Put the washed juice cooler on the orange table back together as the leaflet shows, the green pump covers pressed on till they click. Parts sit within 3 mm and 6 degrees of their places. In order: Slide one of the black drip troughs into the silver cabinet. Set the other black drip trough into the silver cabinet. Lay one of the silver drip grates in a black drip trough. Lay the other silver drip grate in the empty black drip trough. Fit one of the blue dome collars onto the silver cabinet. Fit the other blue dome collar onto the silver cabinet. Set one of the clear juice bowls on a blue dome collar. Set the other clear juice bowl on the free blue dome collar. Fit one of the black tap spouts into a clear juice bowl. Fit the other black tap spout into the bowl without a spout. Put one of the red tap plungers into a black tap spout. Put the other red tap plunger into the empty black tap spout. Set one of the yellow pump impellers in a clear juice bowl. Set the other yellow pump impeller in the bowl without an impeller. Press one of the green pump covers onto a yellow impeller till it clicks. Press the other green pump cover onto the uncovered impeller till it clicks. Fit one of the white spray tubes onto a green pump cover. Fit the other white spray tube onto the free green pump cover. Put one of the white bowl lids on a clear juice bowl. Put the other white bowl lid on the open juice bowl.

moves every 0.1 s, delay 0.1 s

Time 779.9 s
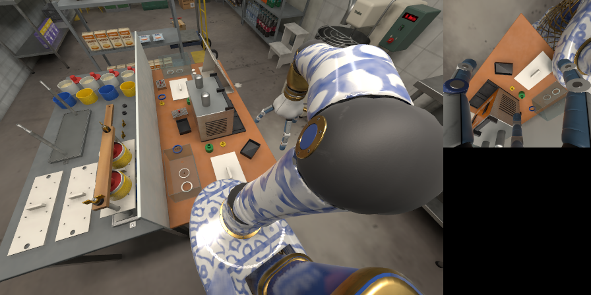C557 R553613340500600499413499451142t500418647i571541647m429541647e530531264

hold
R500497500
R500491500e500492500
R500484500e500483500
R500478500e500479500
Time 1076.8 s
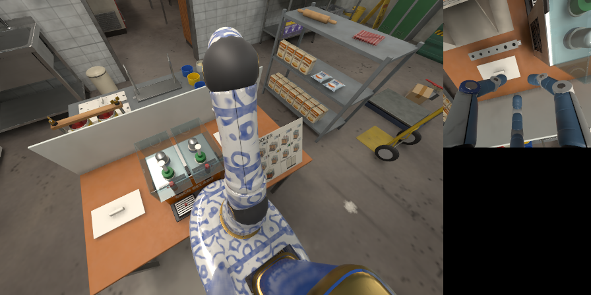C557 R505636385499600495403500526042t500471647i525515647m475515647e505539311

R518546530502493500500
R517547528502494500500
R516548527503494500500
R515549526503494500500
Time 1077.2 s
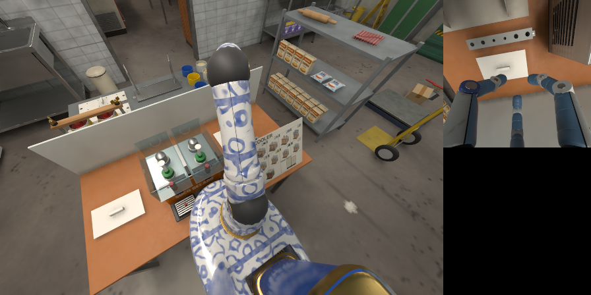C557 R513656398499600496401500516042t500471647i525515647m475515647e505551329

R514550524502494500500
R514551523502494500500
R513549522502494500500
R512545519502495499500
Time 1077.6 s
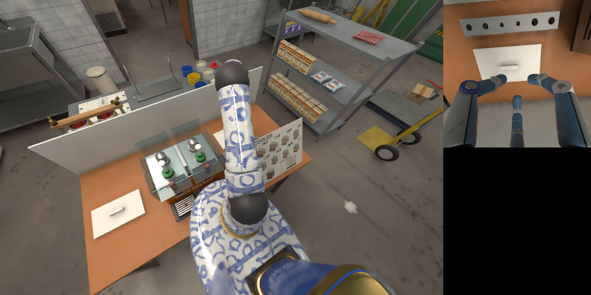C557 R519677408500600497400500507042t500471647i525515647m475515647e508566343

R509536514502496499500e503530517
R506525510e502521511
R503513505501499500500e502510505
Re500503501
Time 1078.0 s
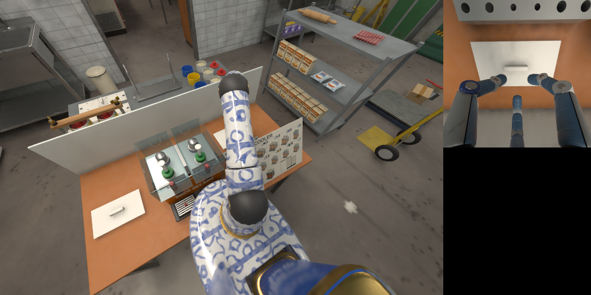C557 R522691414501600498400501502042t500471647i525515647m475515647e511579351

hold
hold
R500511500
R500524500
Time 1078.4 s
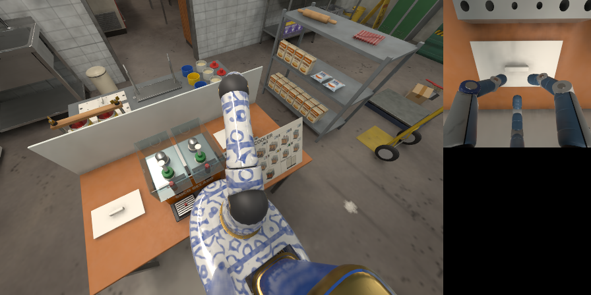C557 R522692414501600499400501502042t500471647i525515647m475515647e511579351

R501530500
R501531500501499500500
R500530500
R500527500
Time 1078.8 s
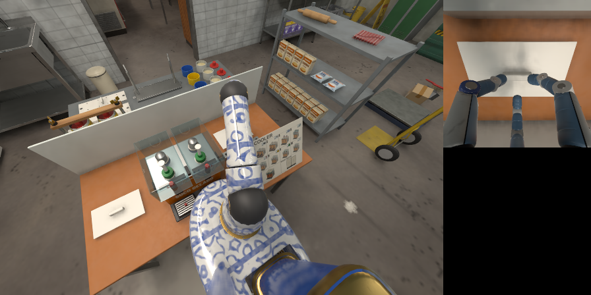C557 R523705414501600499400501501042t500471647i525515647m475515647e511587354

R501521500
R501515500
R500508499
hold
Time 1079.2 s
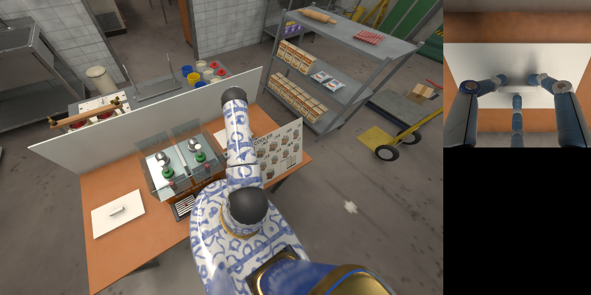C557 R523713414501600499400501501042t500471647i525515647m475515647e512594356

hold
R500500500
Rt500504500i494497500m507496500
Rm507495500
Rm508495499
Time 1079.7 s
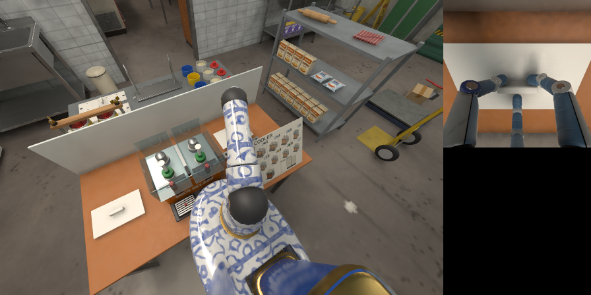C557 R523714414501600499400501501037t500473647i523513647m478513647e512595357

Ri496498500m509495498
Ri496498500m509495498
Ri496497499m509495497
Rm510494497
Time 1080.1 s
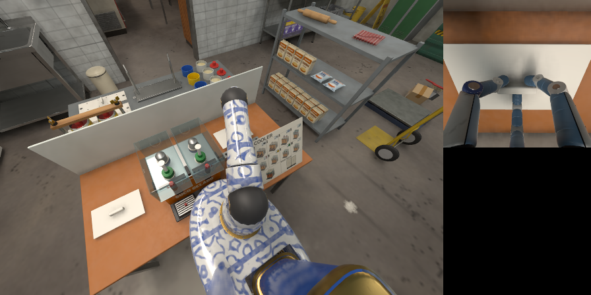C557 R523714414501600499400501500027t500475647i520511647m485508646e512595357

Rt500501500i495499498
Rt500503499i495501497
Rt500504499i495503497m508496496
Rt500505498i494505497
Rt500505498i494506498
hold
R499498500
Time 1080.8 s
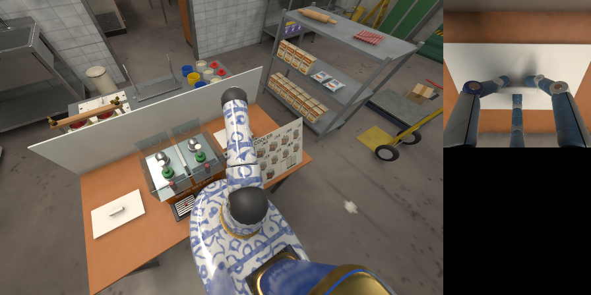C557 R523714414501600500400501500026t500476646i520512646m486508647e512595357

R500488500
R500477500
R500466500
R500458500
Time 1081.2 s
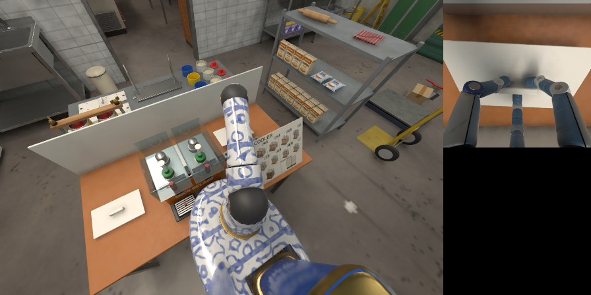C557 R523707414501600500400501501026t500477646i519514645m485509647e512591355

R500449501e496469489
R501443500e495467486
R500440500
R500440500
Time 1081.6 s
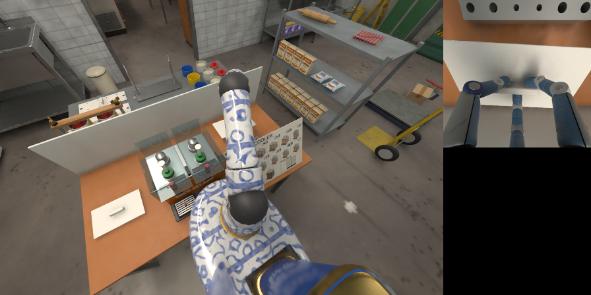C557 R523684414501600500400501501026t500477646i519514645m485509647e511577350

R499440499499501500500
R498440497499502500500
R496439494499503500500
R494440491499505499500
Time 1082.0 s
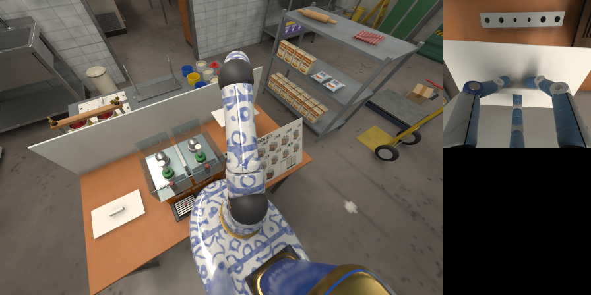C557 R522658413501600500400501503026t500477646i519514645m485509647e511563342

R492442488500508499500
R490443483500510499500
R486446477500513499500e490476471
R482450472500517499500e489476467
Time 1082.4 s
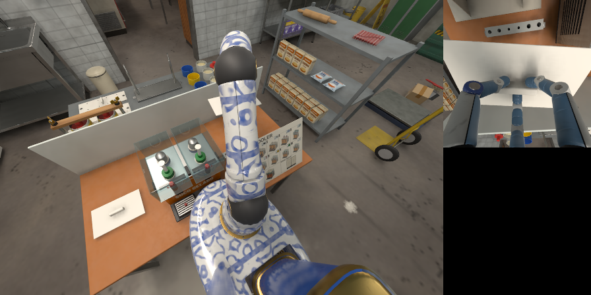C557 R518633407502600500401502516026t500477646i519514645m485509647e509551330

R477457466500521499500
R475464460500524499500
R473474456500526499500
R471483454500528499500
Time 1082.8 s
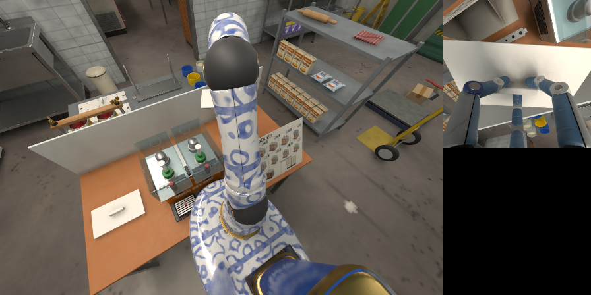C557 R508616392504600501412503547026t500477646i519514645m485509647e505540313

R471490453500529499500
R471495453500528499500
R471499453501528499500
R471500453501528499500
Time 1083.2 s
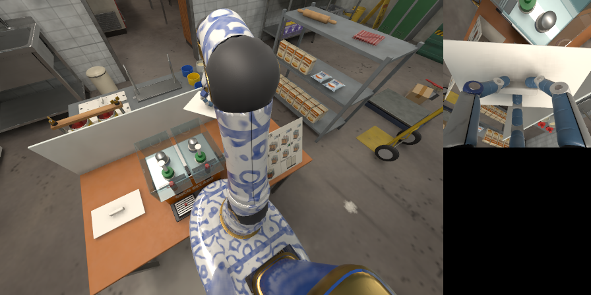C557 R495613371506600501439503579026t500477646i519514645m485509647e507533295

R470501453501529499500
R471502454501528499500
R472503456501526499500
R476505461501523500500
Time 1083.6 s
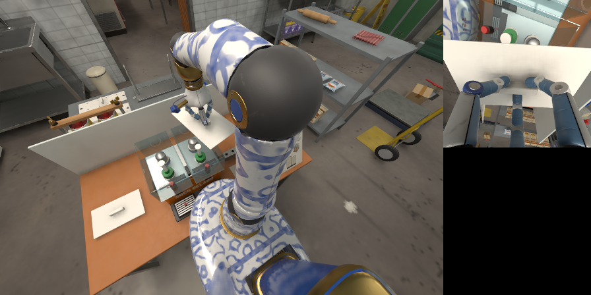C557 R483614351509600502477500597026t500477646i519514645m485509647e515530283

R482507470501518500500
R488508481501512500500
R494505491500506500500
R498501497
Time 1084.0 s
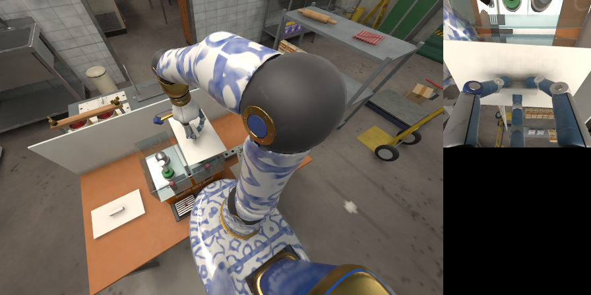C557 R476617340510599502501498600026t500477646i519514645m485509647e518529278

hold
hold
R499507500500498498500
R499514499501497496500
R499516499501497495500
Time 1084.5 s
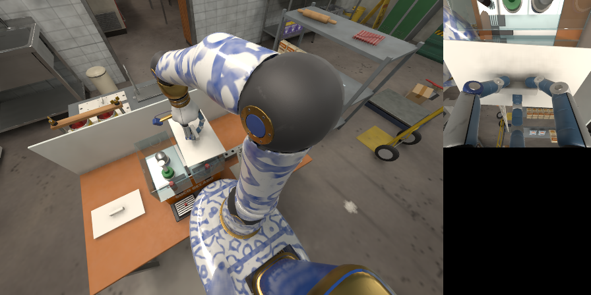C557 R475618340511599502500498600026t500477646i519514645m485509647e517529279

R499515499501497495500
R500512499501498497500
R500508500
R498504501
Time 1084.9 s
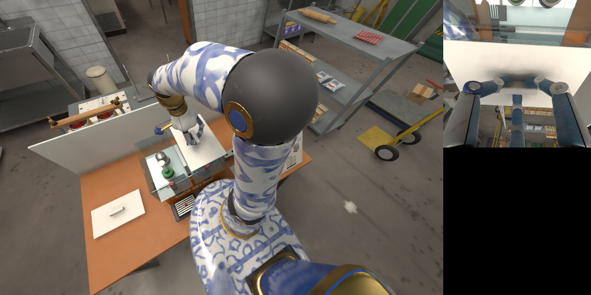C557 R475625339518598504496497600026t500477646i519514645m485509647e513530281

R496502501
R495500501
R496500501500500501500
R499502501500500504500
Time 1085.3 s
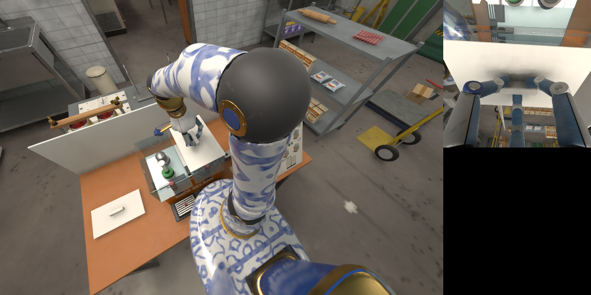C557 R474626339518598504496497600026t500477646i519514645m485509647e512530282

R502503500500500506500
R503504500
R502504500
hold
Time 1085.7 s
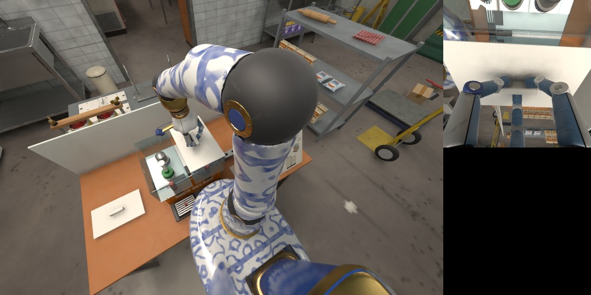C557 R474628340512599504496497600026t500477646i519514645m485509647e513530281

R501500500
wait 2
Rt500498501i501498501m507496497
Rt500499500i500499500m502498499
Ri500501500m499500500
Ri500502500m499501500
Rt500499500i502503500m499501500
Rt500497500m498502500
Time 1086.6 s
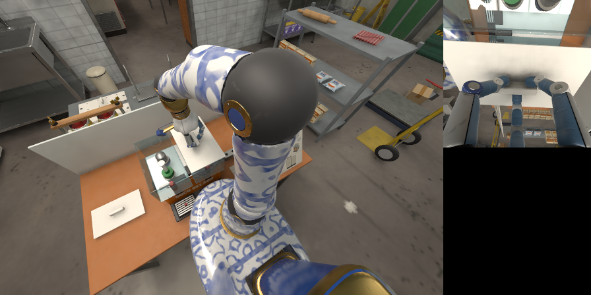C557 R474629340512599504496497600028t500476646i519513646m483509648e513530281

Rt500494500i505503500m495503499
R500500500t500494500i505502500m491505499
Rt500497501i504501501m493504500
Rt500500501i502499501m496502500
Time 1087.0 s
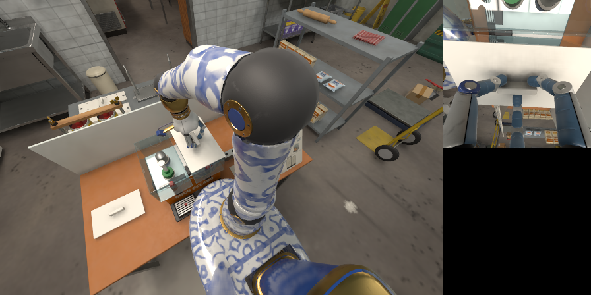C557 R474629340512599504496497600039t500471646i524516646m479512647e513530281

R500498500i500498501
R500488500t500501500
R498476499500499501500
R488469494500494501500
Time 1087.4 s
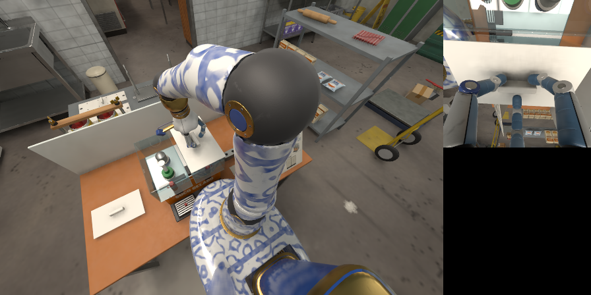C557 R474627340512599504496497600042t500471647i525515647m475514647e514530281

R476469488499488500500
R461477482498485500500
R451488476497484500500
R447495474497484500500
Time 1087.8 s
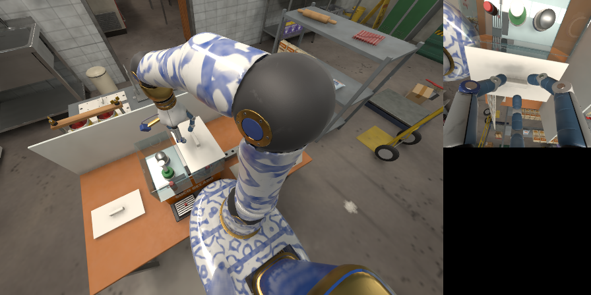C557 R464614335510599505481497598042t500471647i525514647m475514647e515530279

R446498474497484501500
R446501474497484501500
R447506473498484501500
R447513474498483502500
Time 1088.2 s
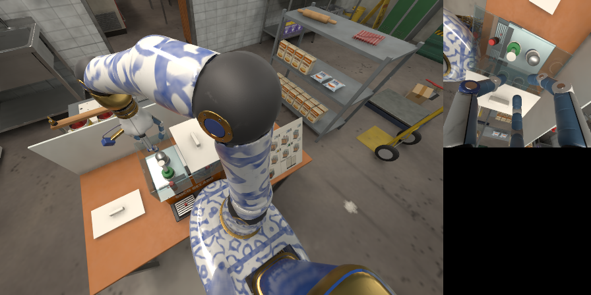C557 R441613324510599503458501591042t500471647i525514647m475514647e503531283

R449519475498483502500
R452525476498483501500e462514502
R454531477498483502500
R456536479498483502500
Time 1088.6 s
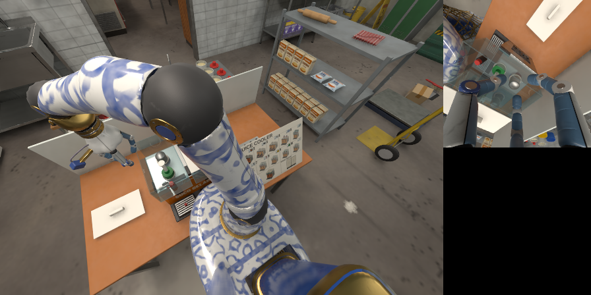C557 R418620313508600503436503577042t500471647i525514647m475514647e487536285

R459539481498483502500
R462543481498483502500
R464545482499483502500
R465547484499483503500
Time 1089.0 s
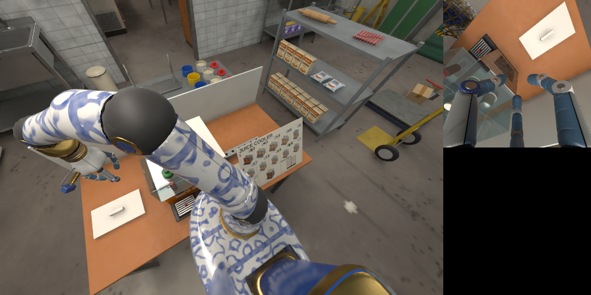C557 R400637304507600502419504558042t500471647i525514647m475514647e470546287

R467548484499484503500
R469549485499484502500
R471550486499484502500
R472552487499485502500
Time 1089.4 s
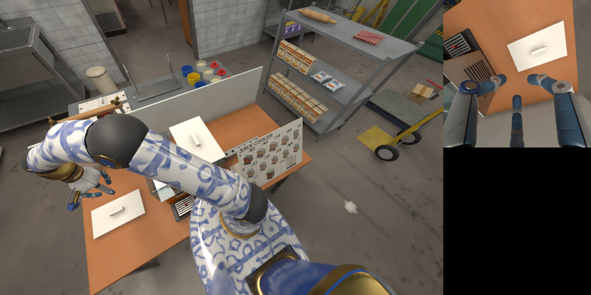C557 R385658297505600502407504536042t500471647i525514647m475514647e455560288

R472552487499485503500
R473550488499485503500
R476547489500486502500
R482537492500489502500
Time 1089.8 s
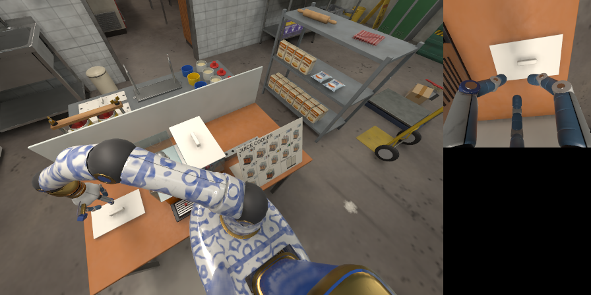C557 R373680292503600501401503513042t500471647i525514647m475514647e443579288

R487526494500493502500
R493513498
R498505500500499501500
hold
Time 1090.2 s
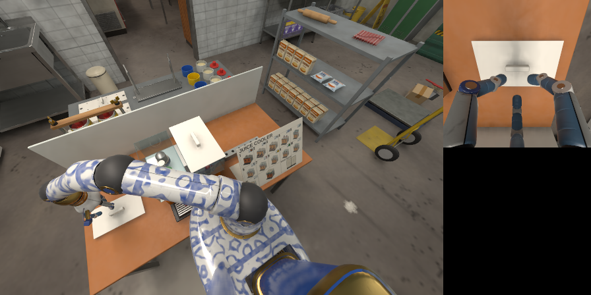C557 R367691289502600501400502502042t500471647i525514647m475514647e438591286

hold
R500511500
R501523500
R501530500
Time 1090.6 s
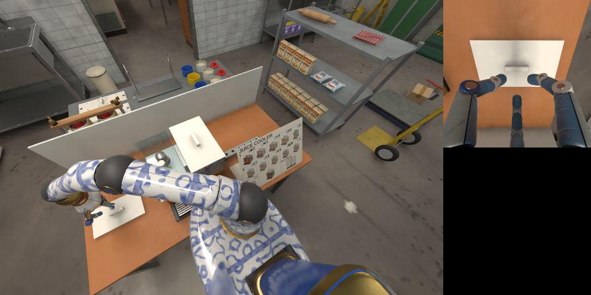C557 R367693289501600501400501501042t500471647i525514647m475514647e438592286

R501531500
R500530500
R500527501
R501522501
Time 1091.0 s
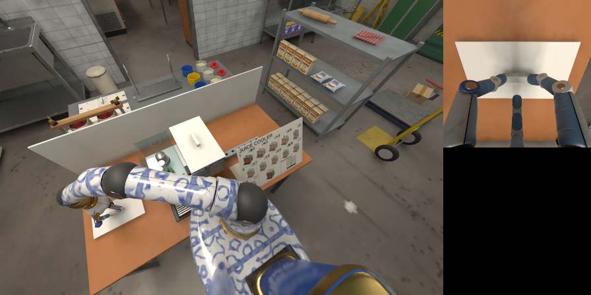C557 R367707289501600501400501501042t500471647i525514647m475514647e436602286

R501515500
R500508500
hold
hold
